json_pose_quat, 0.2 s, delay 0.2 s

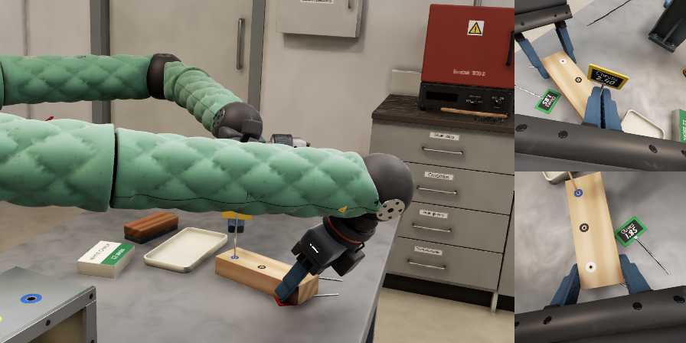R 938 97 22, -52 18 -84, 33 94 0, 54. L 824 139 82, 29 -75 -59, -93 -36 0, 2. Camera 1117 -690 410, -29 92 -26, 95 32 5
{"right": {"position": [0.938, 0.097, 0.022], "rotation": [0.282, -0.162, -0.944, -0.047], "gripper": 0.054}, "left": {"position": [0.824, 0.139, 0.082], "rotation": [0.257, 0.736, -0.504, 0.373], "gripper": 0.002}}

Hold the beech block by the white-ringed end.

{"right": {"position": [0.938, 0.097, 0.020], "rotation": [0.282, -0.162, -0.944, -0.048], "gripper": 0.044}, "left": {"position": [0.824, 0.139, 0.075], "rotation": [0.258, 0.736, -0.503, 0.373], "gripper": 0.005}}
